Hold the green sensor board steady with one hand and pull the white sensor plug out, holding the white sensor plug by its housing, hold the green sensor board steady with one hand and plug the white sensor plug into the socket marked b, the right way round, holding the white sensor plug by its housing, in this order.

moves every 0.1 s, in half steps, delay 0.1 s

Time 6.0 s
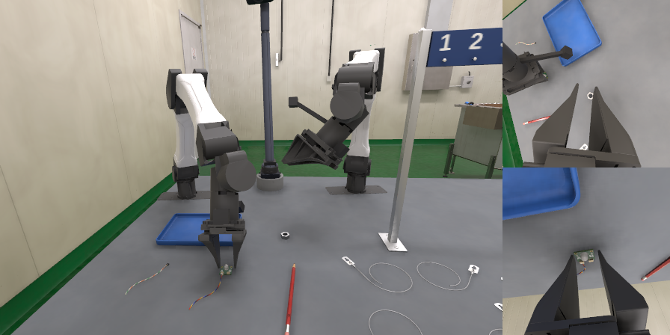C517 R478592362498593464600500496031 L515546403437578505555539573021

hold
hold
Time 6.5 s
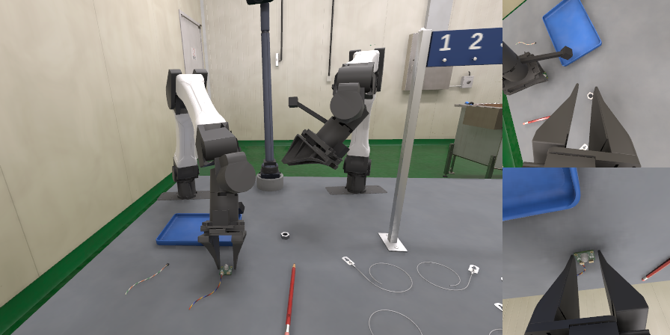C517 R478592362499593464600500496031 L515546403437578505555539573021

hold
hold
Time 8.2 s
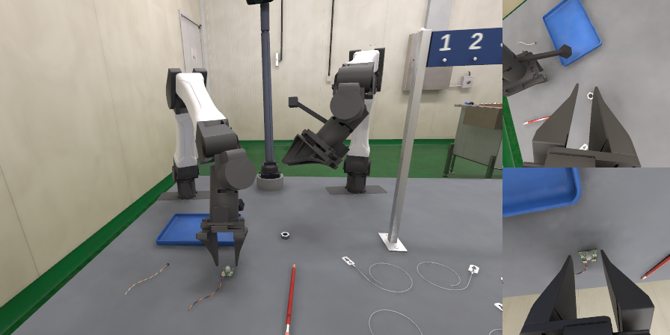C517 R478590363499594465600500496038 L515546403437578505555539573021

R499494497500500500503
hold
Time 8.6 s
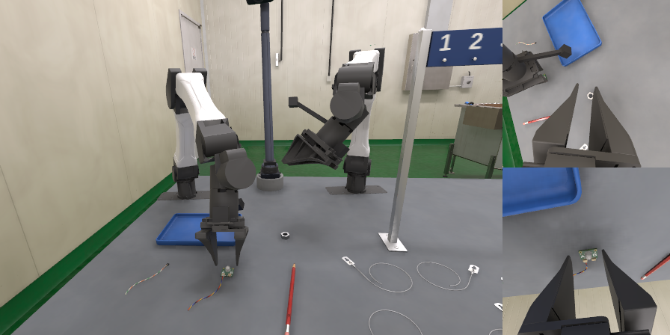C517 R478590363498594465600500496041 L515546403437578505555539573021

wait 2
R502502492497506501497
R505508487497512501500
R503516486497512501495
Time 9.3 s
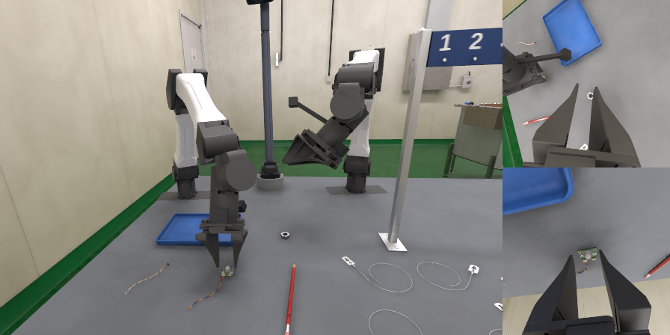C517 R478591362496593464600501491034 L515546403437578505555539573021

R501514498
hold
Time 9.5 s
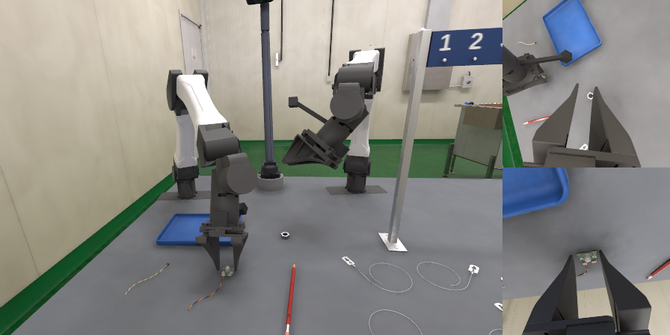C517 R478592361496593464600500490034 L515546403437578505555539573021

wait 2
R501516498500500500466
hold
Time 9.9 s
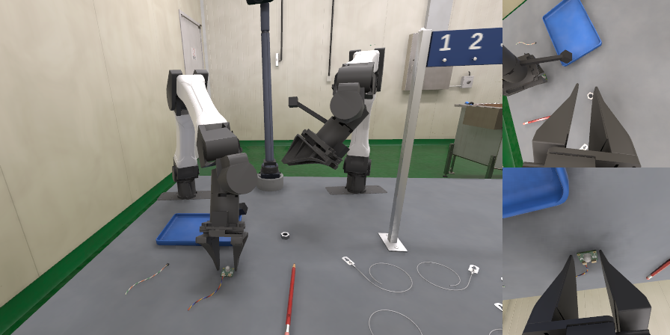C517 R478592361496593464600500490032 L515546403437578505555539573021

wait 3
R498494503
R497470505
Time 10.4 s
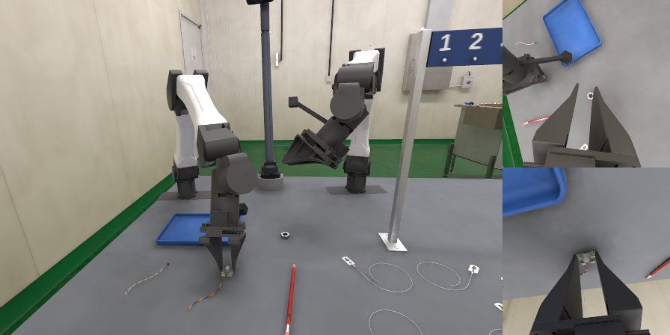C517 R478592361497593464600500491024 L515546403437578505555539573021

R492438514496490500500
R488410516487480495500
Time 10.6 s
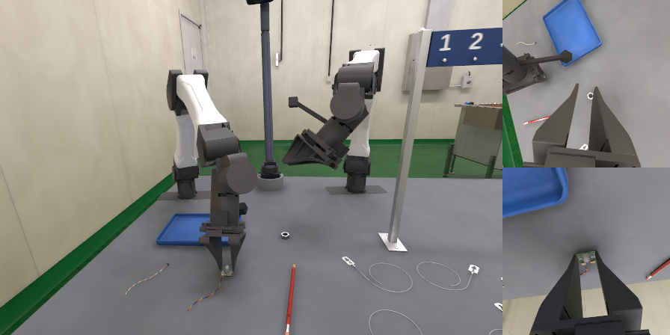C517 R478591362496594465600501490024 L515546403437578505555539573021

R484402521479470493500
R475414532477466492500
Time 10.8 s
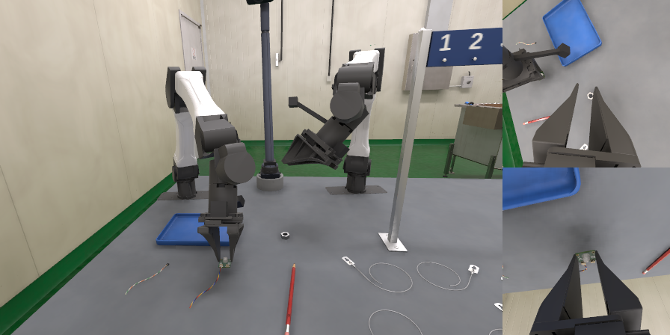C517 R477585363498593462600500495024 L515546403437578505555539573021

R473434540478464494500
R477448544478464494500
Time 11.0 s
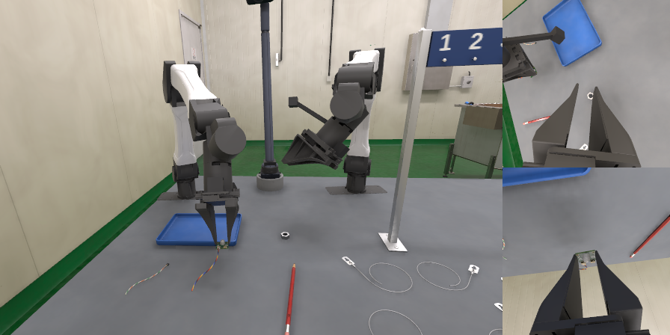C517 R475577365505589456600497505024 L515546403437578505555539573021

R482454543478464494500
R486458540476464493500
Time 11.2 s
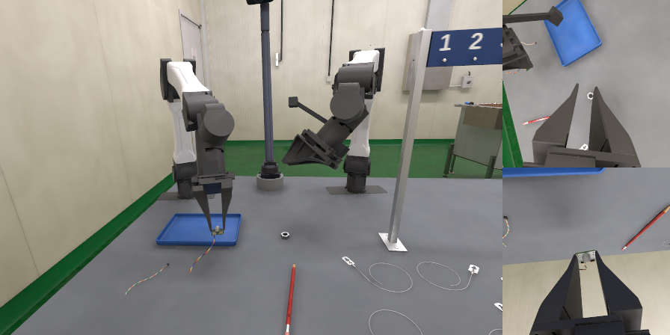C517 R473572368512586451599496516024 L515546403437578505555539573021

R489460535475464495500
R492464534473462494500
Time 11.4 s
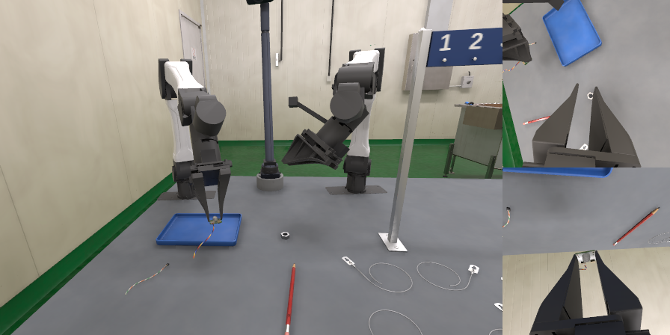C517 R472569372519582447596495527024 L515546403437578505555539573021

R496468532473462494500
R498470531473464494500 L495498497501500503500
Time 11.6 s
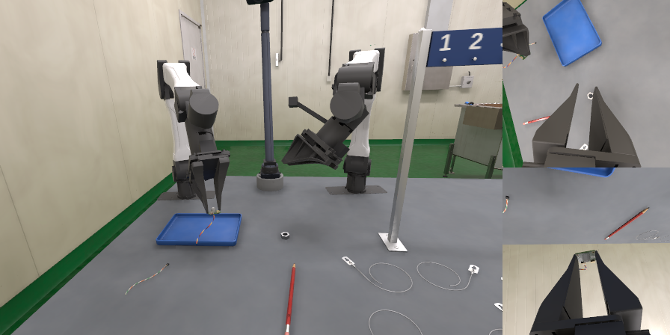C517 R472565375527578443592496538024 L515546403437578505555539573021

R499474530473464494500 L486498488504500505500
R500474528472466496500 L475498479507500508500
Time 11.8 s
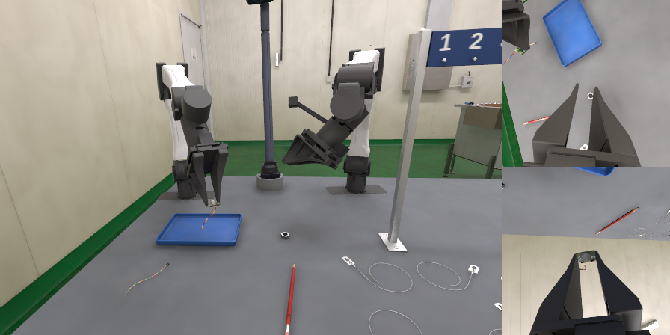C517 R471563377535573441588497548024 L515546403437578505555539574021

R500476528472466496500 L463500468511498513500
R500476528471464495500 L458500460514496515500
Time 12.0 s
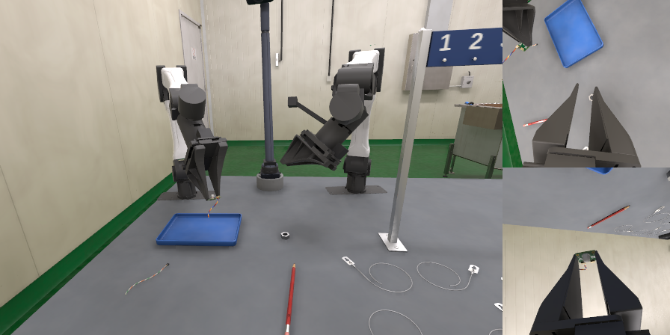C517 R471561380542567439582500557024 L513546401436576507555539574021

R500478528471464495500 L456500456516496516500
R502478529471466495500 L458500453516494516500
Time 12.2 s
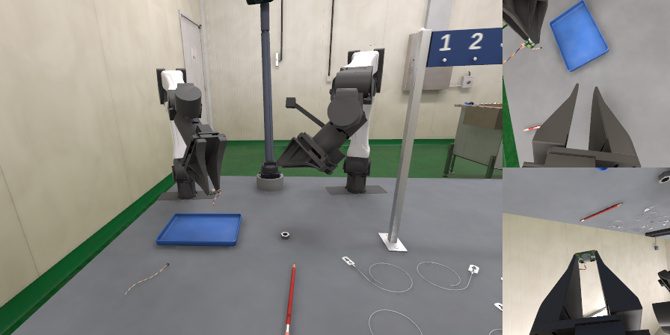C517 R472559382549561438576504565024 L509546398433573509552538576021

R504478530471466495500 L458502453518496517500
R504478530471466495500 L460504449518496517500
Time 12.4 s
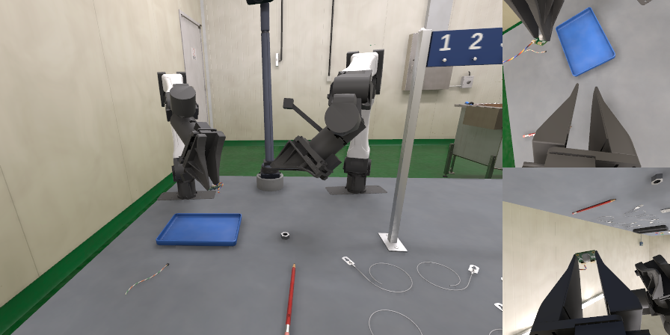C517 R472557384557555439569509572024 L506546394429570511549537579021

R503480531469466494500 L459506447518496517500
R503480531469468494500 L457506450518496517500
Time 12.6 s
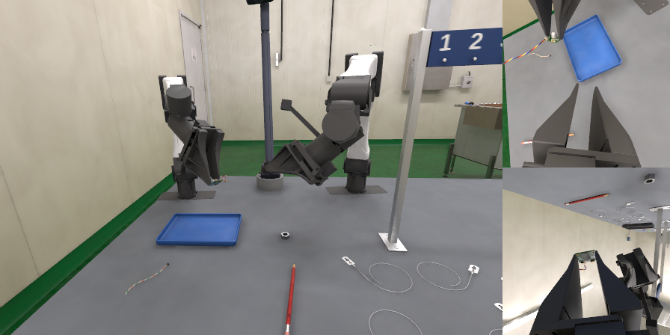C517 R472555387564549440562514578024 L503546390426565514547535581021

R507482527469468494500 L451504465
R515484522471470495500 L449504480
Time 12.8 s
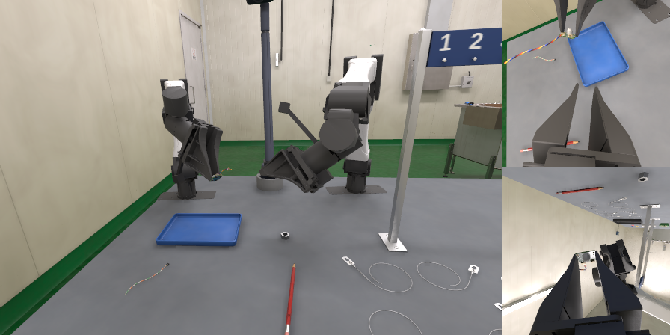C517 R472553389570542443554520582024 L499547386423561517544533583021

R525494509479478497500 L452500496502500504500
R529504498488488498500 L460498505
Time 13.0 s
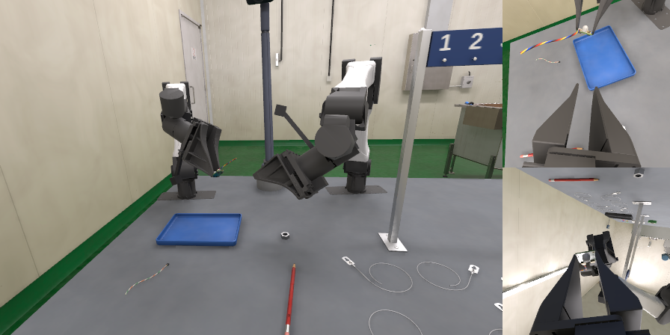C517 R473552391576536446547527584024 L495547384421559517542532585021

R523504492 L476500505
hold
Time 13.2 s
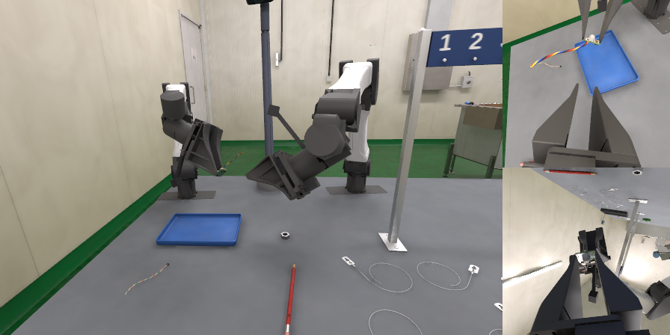C517 R476552391579533448544530585024 L491547384421558518542532585021

hold
hold
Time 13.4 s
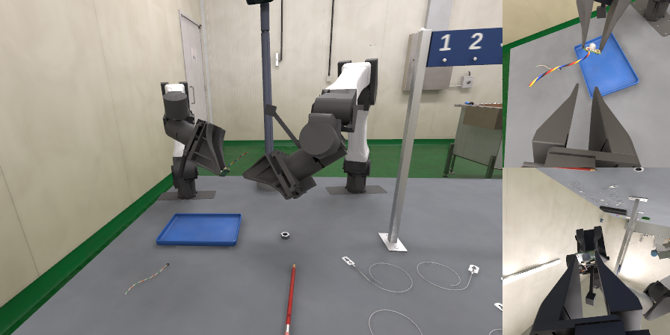C517 R477551391579532448543531585024 L490547385421558518543532585021

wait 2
L491498500500500500492
L485494503498500499500
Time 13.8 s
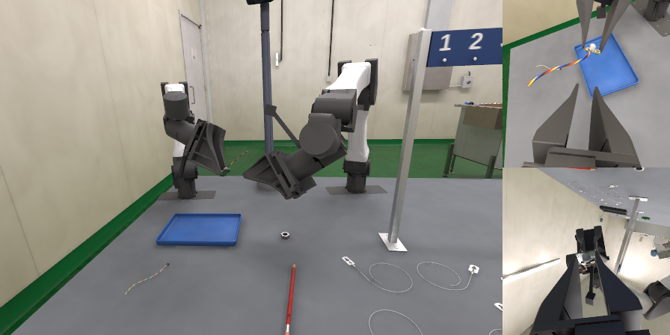C517 R477551391579532448543531585024 L490547385421558518543532585021

L478488506498500496500
L476486509496500495500
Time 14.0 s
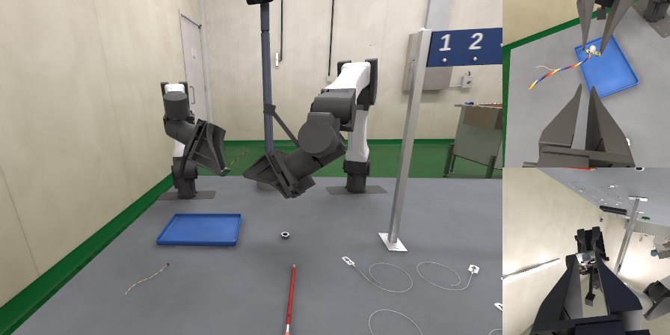C517 R477551391579532448543531585024 L489546385420558518543532584013

L474482513494500494500
L473484515
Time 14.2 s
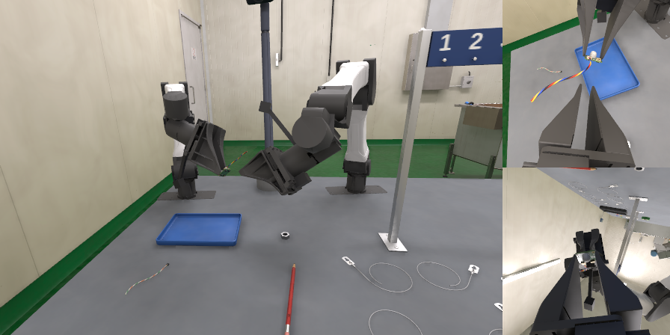C517 R477551391579532448543531585024 L487545386421559517543533584013

L471484518495500497500
L470488517
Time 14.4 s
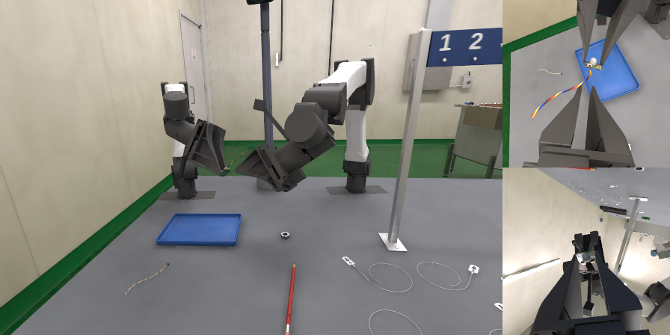C517 R477551391579532448543531585024 L485544387422561517544533584013

L473490515
L479494509497500501500
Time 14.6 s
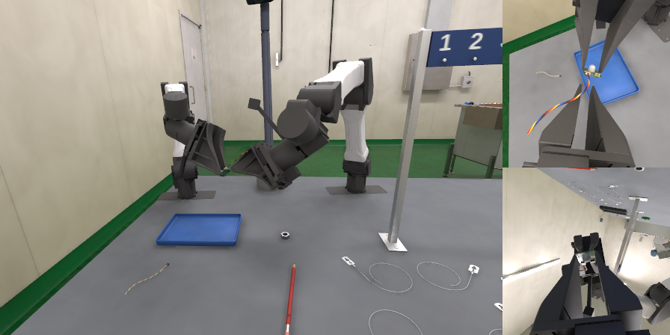C517 R477551391579532448543531585024 L483544388423561516544533583013

hold
hold
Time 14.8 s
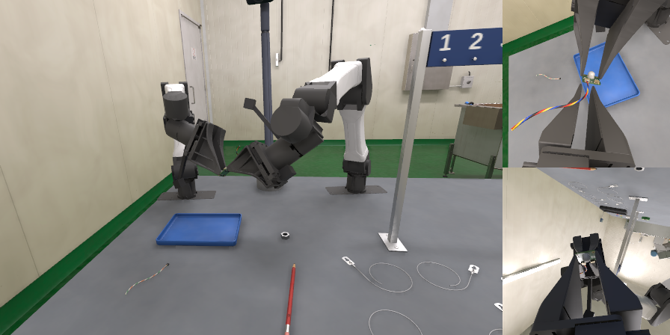C517 R477551391579532448543531585024 L481544389423562516544533583013

hold
L494496503497500501497
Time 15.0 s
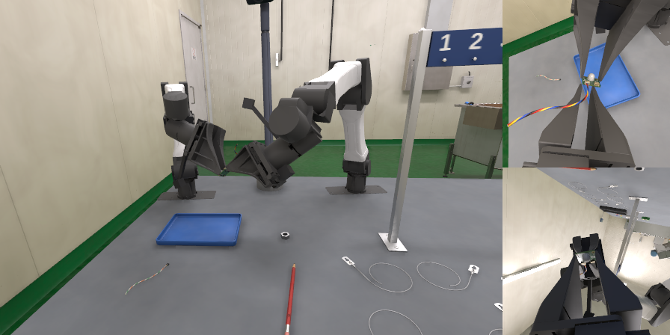C517 R477551391579532448543531585024 L480543390423561516544533583013

L490500506
L487502506
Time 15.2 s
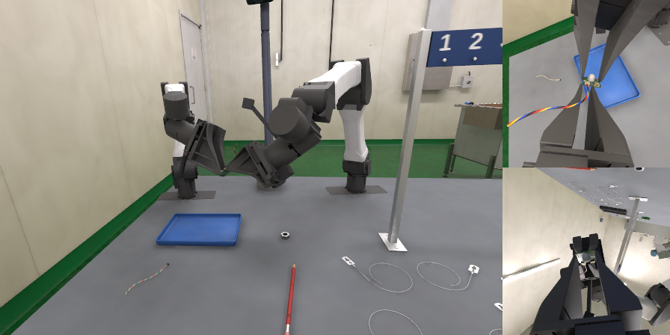C517 R477551391579532448543531585024 L480543390423561516544534583010

L490504506497500501500
hold
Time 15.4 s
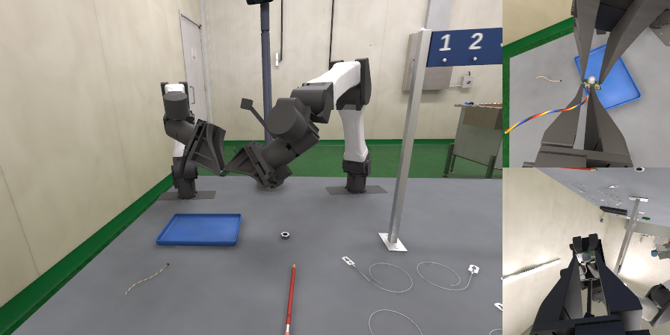C517 R477552390579532448543531585024 L479544390423561516544534583010

hold
hold
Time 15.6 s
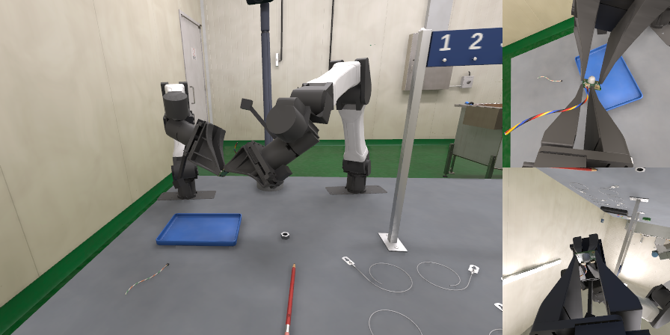C517 R477552390579532448543532584024 L479544390422561515544535583010

L492504509
L491506511497504501500
L491506511
hold
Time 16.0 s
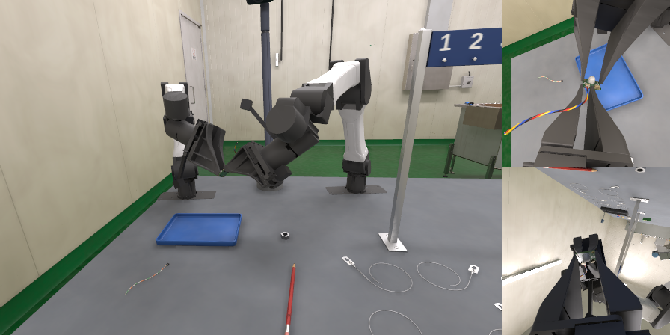C517 R477552390579533447543531584024 L479544390422561515544535583010

hold
L491504511500502500497
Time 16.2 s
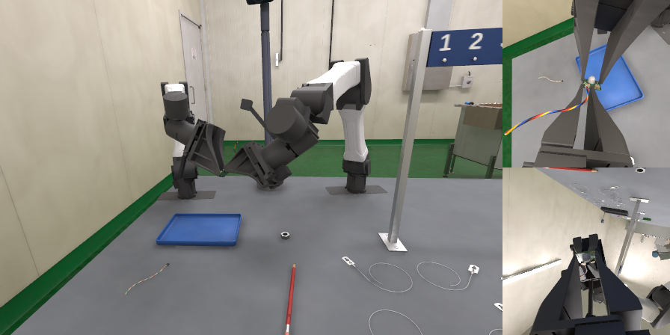C517 R477552390579533447543531584024 L479544390422561515544536582010

hold
L492504509500504500497
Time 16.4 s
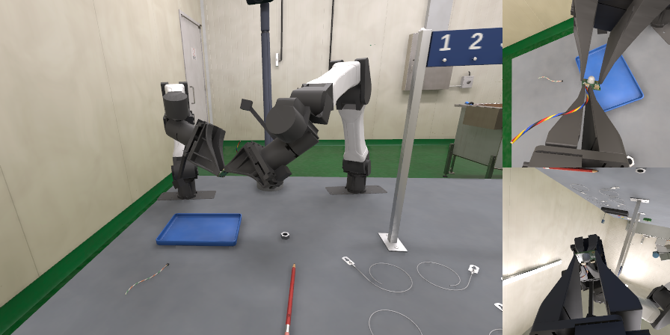C517 R477552390578533447544531584024 L479544390422561515544536583005

hold
hold
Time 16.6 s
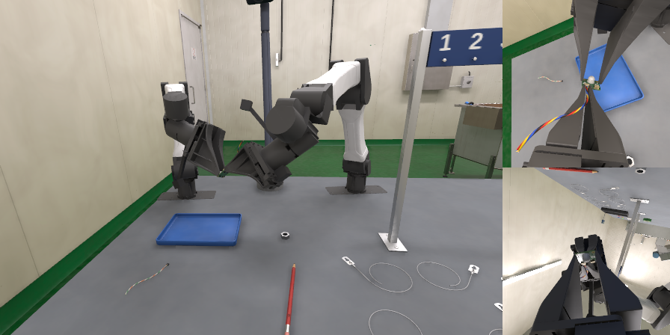C517 R477552390578533447544531584024 L479544390422561515544536582004

L492502509500502500504
hold
hold
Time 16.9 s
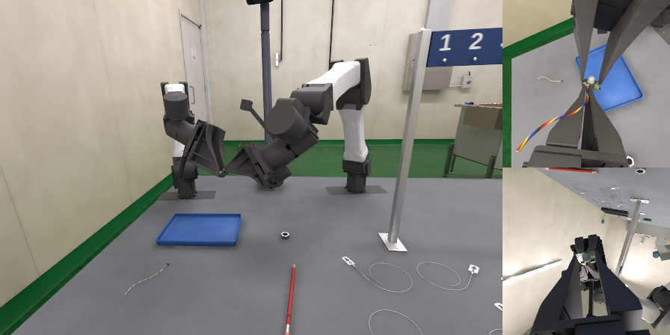C517 R477552390578533447544531584024 L479544390422561515544536582004

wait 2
R505504503 L497494510497502501500
R504506505503498499500 L500486509
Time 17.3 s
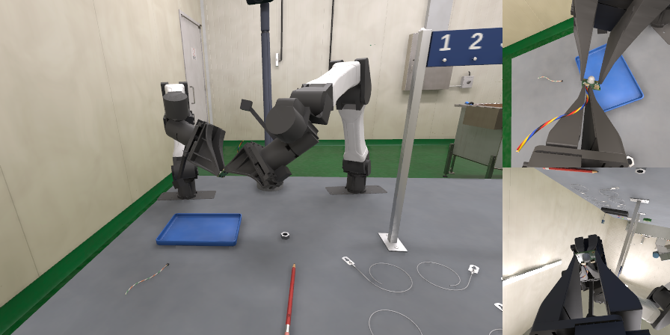C517 R477552390578533447544531584024 L479544390422561515544536583004

R504506505 L502476508495500501500
R500508504 L504468505492500502500
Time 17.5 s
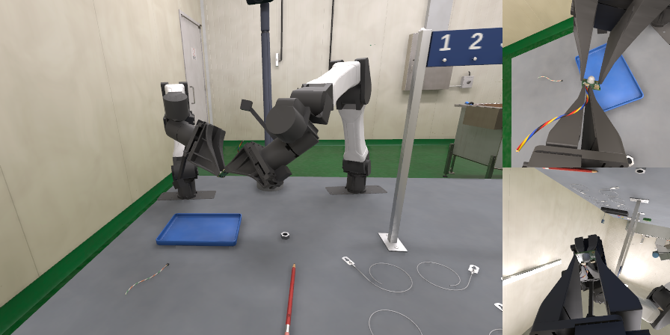C517 R477552390578533447544531584024 L479544390422561514544536582004

R499512506504500500500 L504462505491498504500
R498518508 L502460504491500504500
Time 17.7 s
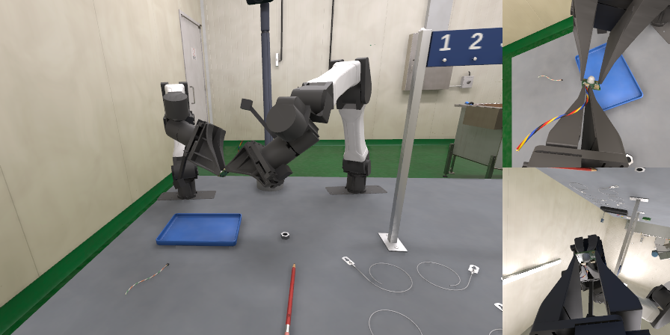C517 R477552390579532447543532584024 L480543390423562513543536583004

R496522507510502503500 L502460504490500506500
R495526509 L500460504
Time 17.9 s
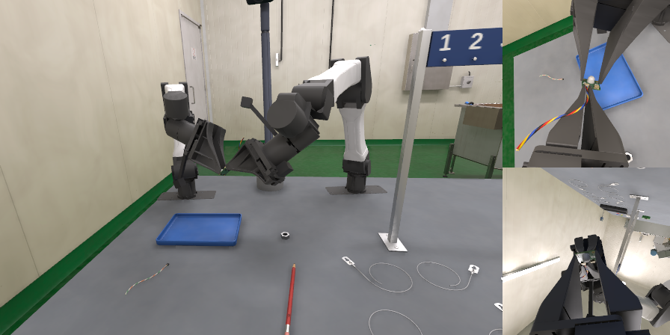C517 R477551390579531447543533584024 L480542390423563512543537582004

L501462503
hold
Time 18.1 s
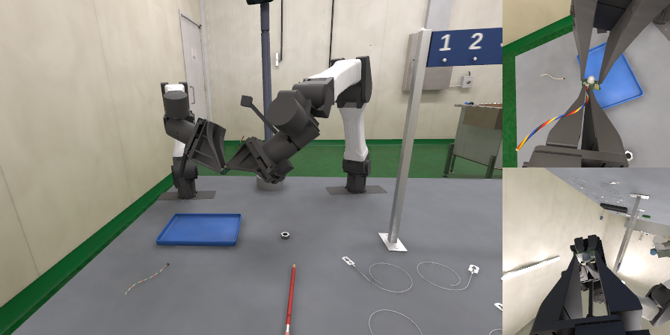C517 R477550390579531447543533584024 L480542390423563511543538582004

hold
R492532509 L500460504493500508500
L502456504491500508500
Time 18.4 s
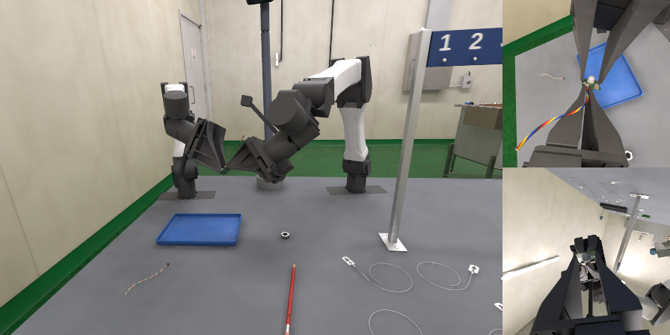C517 R477550390579531447543533584024 L480542390423563511543538582004

R492536509 L502456504
R490540510 L501460507
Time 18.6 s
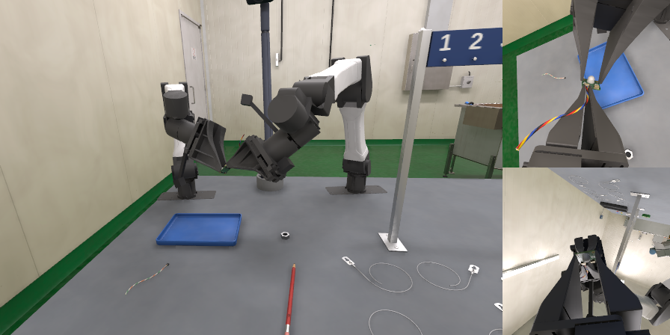C517 R478550390580529447543534584024 L481541389423563509542539582004

L501462505495502509500
R489544512519506506500
